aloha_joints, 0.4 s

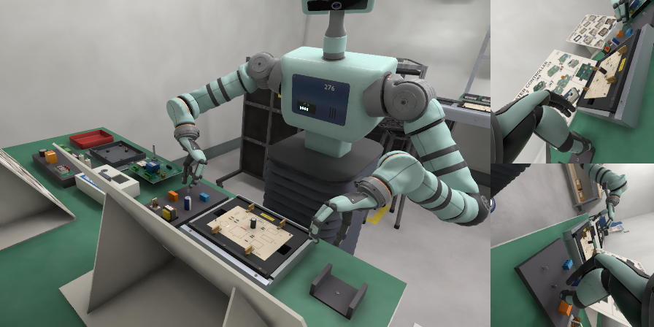R joints 46 52 -31 113 91 -74 -27, 521 -137 46, 44 0 -90, -1 100 0, 4, tips 12 27 104, 13 51 105, 5 37 62. L joints 13 43 0 133 57 -72 25, 491 246 66, 42 -6 -91, -80 45 -40, 52, tips 13 -7 105, 17 -71 105, 3 -71 105. Torso joints 176. Camera 972 413 448, -70 -56 -43, -65 76 7
[0.230, 0.750, 0.003, 2.313, 0.991, -1.249, 0.432, 0.64, 0.013, -0.007, 0.105, 0.017, -0.071, 0.105, 0.003, -0.071, 0.105, 0.806, 0.912, -0.535, 1.976, 1.587, -1.285, -0.466, 0.06, 0.012, 0.027, 0.104, 0.013, 0.051, 0.105, 0.005, 0.037, 0.062, 0.176]

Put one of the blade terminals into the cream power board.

[0.230, 0.749, 0.002, 2.315, 0.989, -1.252, 0.434, 0.64, 0.013, -0.007, 0.105, 0.017, -0.072, 0.105, 0.003, -0.072, 0.105, 0.788, 0.913, -0.534, 1.979, 1.577, -1.275, -0.478, 0.06, 0.012, 0.027, 0.104, 0.012, 0.052, 0.105, 0.005, 0.036, 0.062, 0.176]
